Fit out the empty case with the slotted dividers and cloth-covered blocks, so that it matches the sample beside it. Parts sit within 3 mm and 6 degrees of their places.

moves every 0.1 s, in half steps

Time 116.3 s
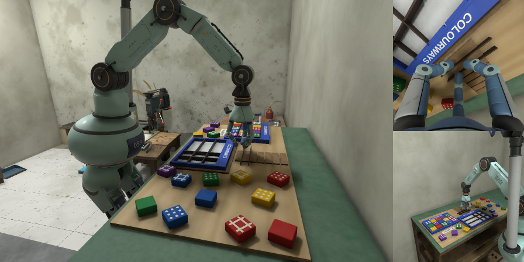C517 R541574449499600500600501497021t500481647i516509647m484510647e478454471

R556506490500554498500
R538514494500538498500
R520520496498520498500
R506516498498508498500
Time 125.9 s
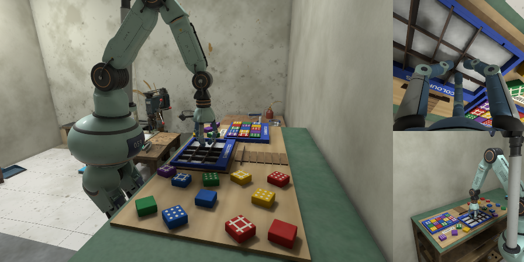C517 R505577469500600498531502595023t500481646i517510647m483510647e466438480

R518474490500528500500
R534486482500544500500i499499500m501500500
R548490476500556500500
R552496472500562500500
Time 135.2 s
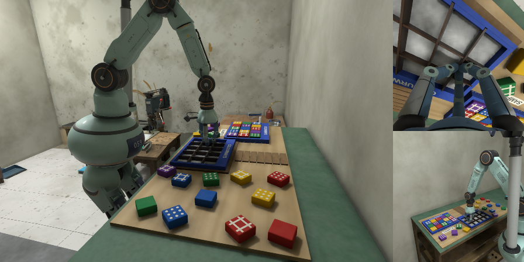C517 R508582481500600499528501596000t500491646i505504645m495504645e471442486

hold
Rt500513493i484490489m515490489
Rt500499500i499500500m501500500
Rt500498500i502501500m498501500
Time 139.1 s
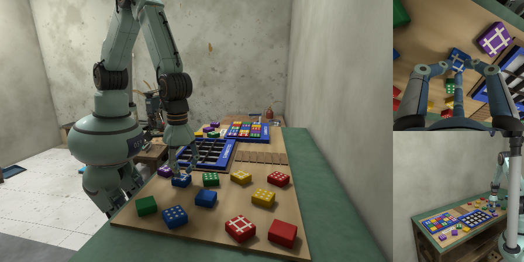C517 R484576404500600500540500591032t500475647i520512647m480511646e453445447

Rm483510500
Rt500489500
Ri505503500
hold
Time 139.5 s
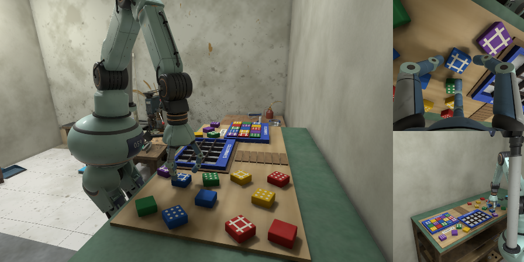C517 R484576404500600500540500591064t500460647i535520646m466520647e453445447

R500504500m499501500
R500508498
R500514496
R500520498
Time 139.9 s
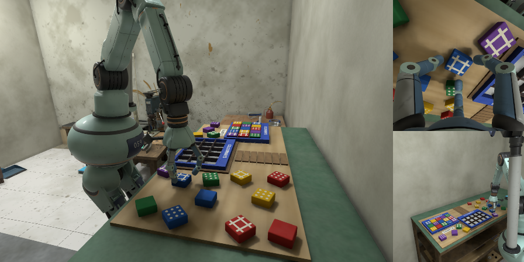C517 R484578403500600500540500591065t500460647i535520646m465520647e454446446

R500520500
R500516500
R500510500
hold
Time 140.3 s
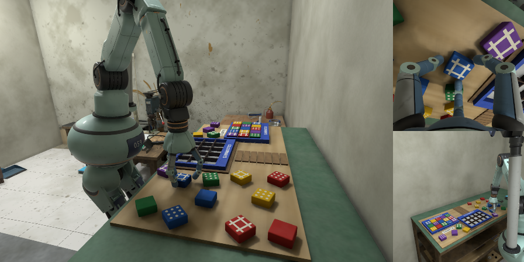C517 R484582403500600500540500591065t500460647i535520646m465520647e455448444

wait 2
R500500498t500512500i490494500m510494500
hold
Rt500507500i493496500m506496500
Rt500501498i495498498m505498498
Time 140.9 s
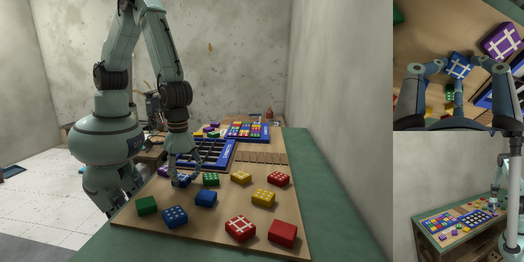C517 R484581403500600500540500591051t500469647i530517647m470517647e455448444

Rt500507497i487494495m513493495
Rt500514494i480490491m521489491
Ri480490492
hold
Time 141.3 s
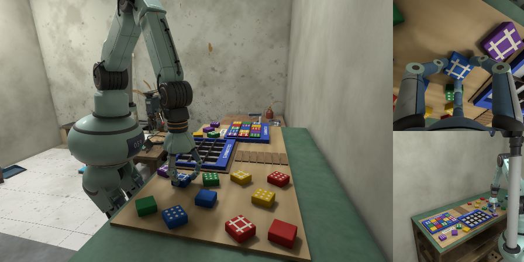C517 R484582403500600500540500591048t500470645i529516646m471515646e455448444

Rt500512496
hold
R500496500m521491492
R500488500
R500470500
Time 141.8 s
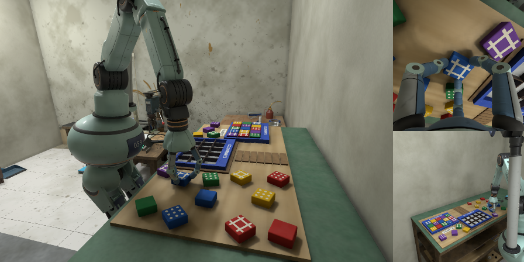C517 R484580403500600500540500591048t500470645i529515646m471515646e455448445

R500448502
R508444520500498500500
R524452546500496500500
R536470572500496502500
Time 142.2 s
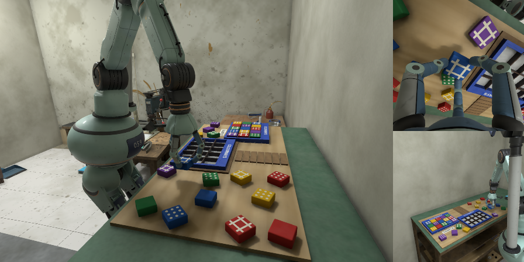C517 R487569410500600500539500592048t500470645i529515646m471515646e452440452

R544488586500496500500
R548498594500496500500
R548500596502496500500
R548500598502496500500
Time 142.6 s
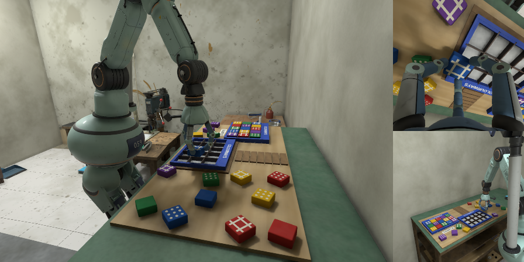C517 R497568431500600500536500593048t500470645i529515646m471515646e456437463

R548500596500496500500
R548500596500494500500
R548500596
R548500594502496498500
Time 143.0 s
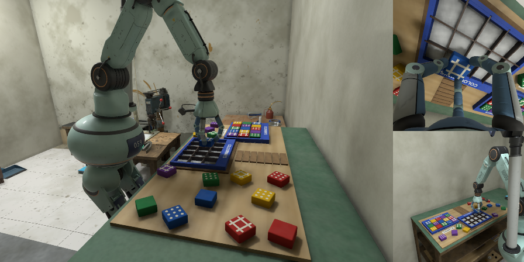C517 R507568452500600499533501594048t500470645i529515646m471515646e460436473

R548500594502496498500
R548500596502496500500
R548502598502494500500
R546506590t500511496i480492493m521492492
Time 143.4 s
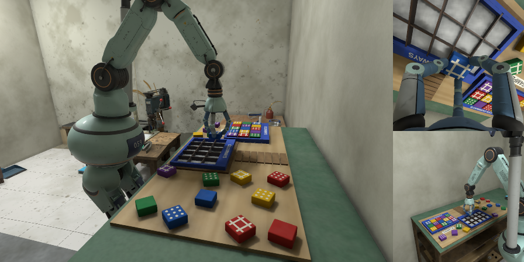C517 R518568473500600499529501596048t500470645i529515646m471516646e465437482

R542516580500496498500
R528528556
R514534528
R504530508
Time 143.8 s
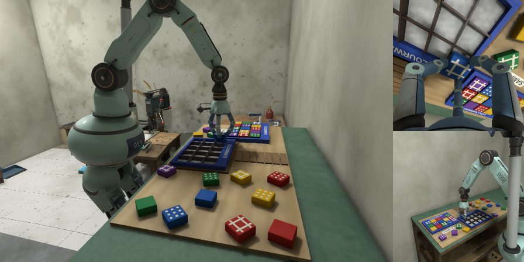C517 R523574483501600499528501596048t500470645i529516646m471516646e471441488

R500516500
hold
hold
R500500500
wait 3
R500502500
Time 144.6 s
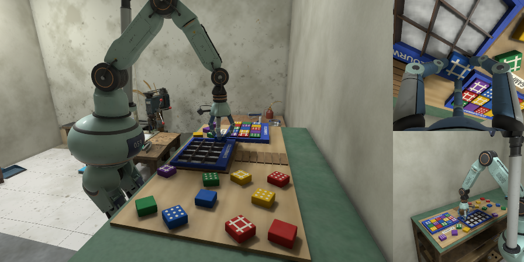C517 R523576484501600500528500596048t500470645i529516646m471516646e472443488

R500504498
R500508498502500498500
R500508500
R498510500
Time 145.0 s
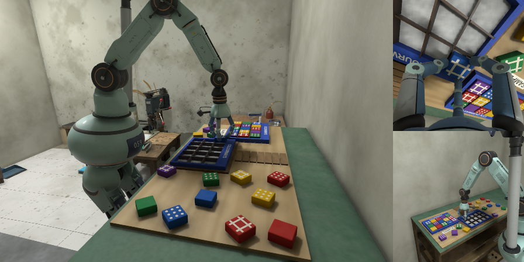C517 R523577483502600500528499596048t500470645i529516646m471516646e472443487

R500510500
R500510500
R500510500
hold
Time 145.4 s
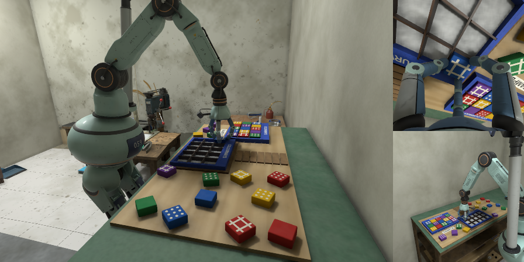C517 R523579483502600500528499596048t500470645i529516646m471516646e474445487

R500502500i479492492m522492491
hold
hold
Rt500505499i489496497m511496497
Rt500499500i499500500m500500501
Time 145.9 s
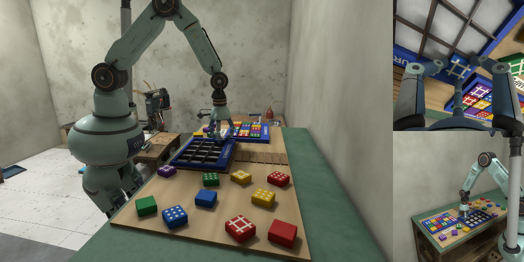C517 R523579483502600501528499596048t500470645i529516646m471516646e474445487

R500500500t500498500i502501500m498501500
Rt500496500i503502500m497502500
Rt500493500i505503500m495504500
Rt500493501i505504500m495504500
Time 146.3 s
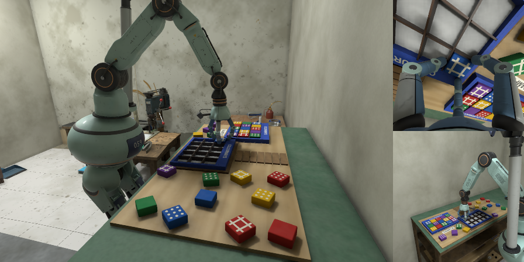C517 R523579483502600500528499596059t500464646i534518646m467518646e474445487

Rt500495501i502503500m495504500
Rm496503500
R500498500m499501500
R500492500t500499500
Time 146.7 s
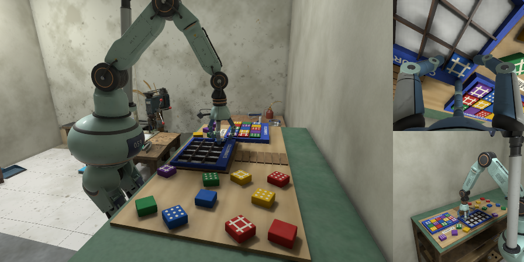C517 R523579483502600500528499596065t500461646i535520646m464521646e474445487

R500480500m501499500
R500464500
R500452500
R500444502
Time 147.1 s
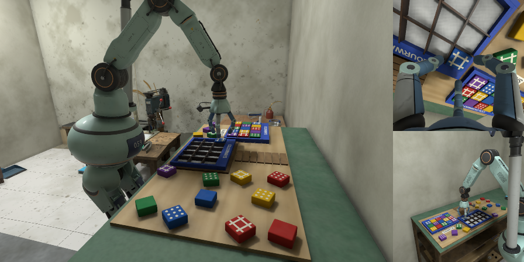C517 R523571483502600500528499596065t500460646i535521646m464520646e470440487

R500462502
R500496500
R500516498
R502514500
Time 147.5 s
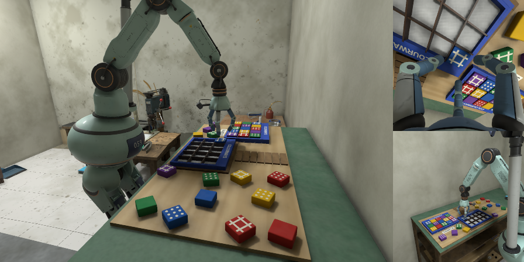C517 R523569483502600500528499596065t500460646i535521646m464520646e468439488

hold
R500500500
hold
hold
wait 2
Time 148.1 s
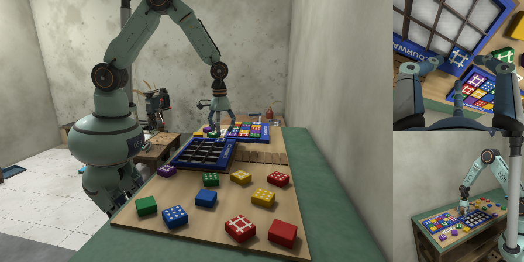C517 R523570483502600500528499596065t500460646i535521646m464520646e468439488

B500498500
B500493500
B500486499
B501480499
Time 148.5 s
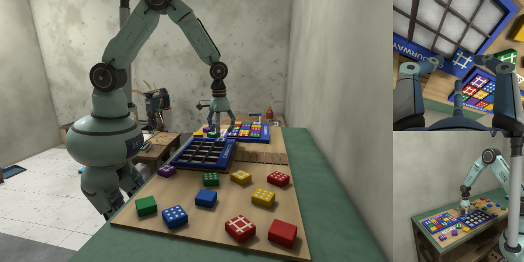C517 R522570480502600500528499596065t500460646i535521646m464520646e467439485

B501474499
B501470499
B501467499
B501467499
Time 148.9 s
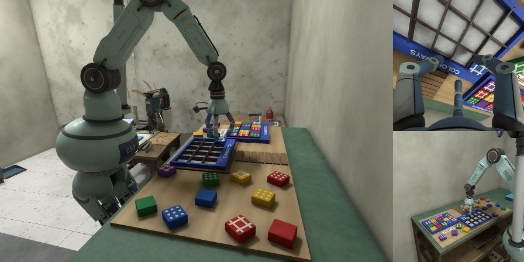C517 R518570466502600500529499596065t500460646i535521646m464520646e464439472

B501468499
B501471499
B501475499
B501481499
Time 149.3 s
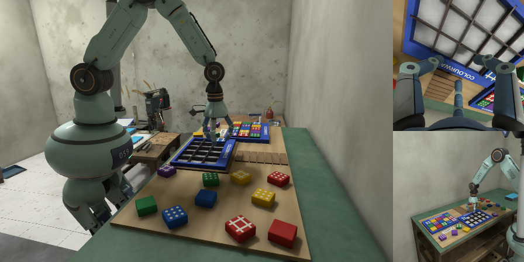C517 R516570455502600500529499596065t500460646i535521646m464520646e461439460

B500489499
hold
hold
hold
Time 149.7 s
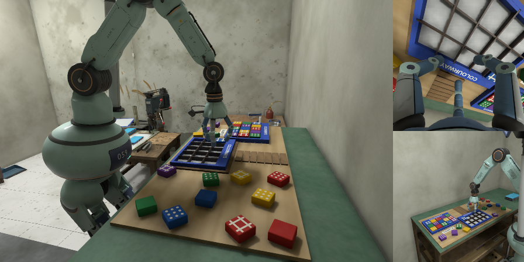C517 R515570452502600500529499596065t500460646i535521646m464520646e460439457

hold
hold
hold
hold
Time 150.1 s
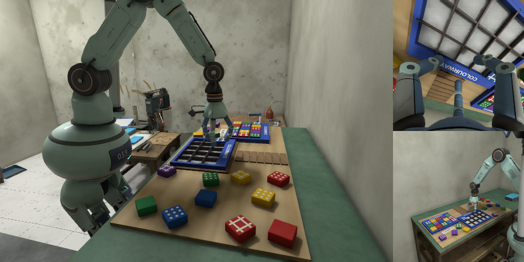C517 R515570452502600500529499596065t500460646i535521646m464520646e460439457

R508500472500504500500
R518500442500506500500
R526500416500510500500
R530500400500512502500
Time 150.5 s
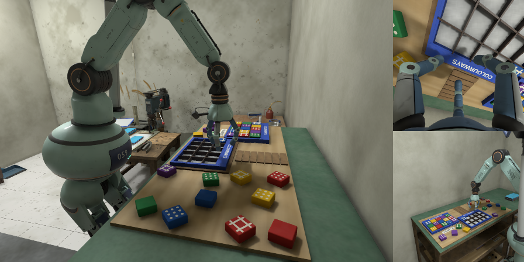C517 R519569439502600500534499594065t500460646i535521646m464520646e462441452

R532500392500514500500
R532500392498514500500
R530500394498512500500
R532502394498512500500
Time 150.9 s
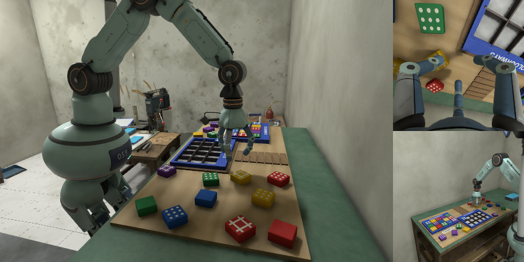C517 R527569415501600500543499590065t500460646i535521646m464520646e465448441

R532502394500514500500
R532500392500514500500
R532500392498512500500
R532502396498512500500
